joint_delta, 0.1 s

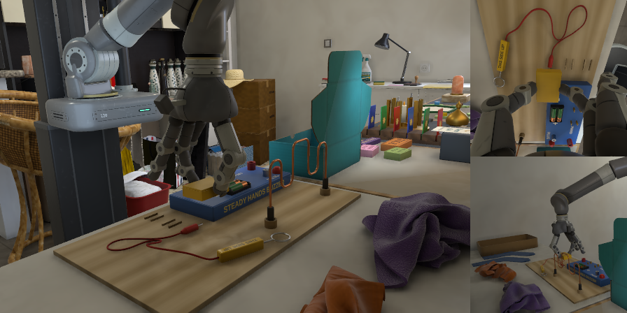R joints -27 54 -57 87 24 77 114, 664 -99 894, -2 -3 -100, -99 -10 3, 39, tips 0 -33 175, 30 104 173, 0 29 177, -30 98 176. Torso joints 715. Base. Camera 1173 -512 1098, -70 67 -25, 69 72 -3

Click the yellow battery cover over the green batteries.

R434477495553509488531485t500528490i500505497m500459482r500501500 B500500500
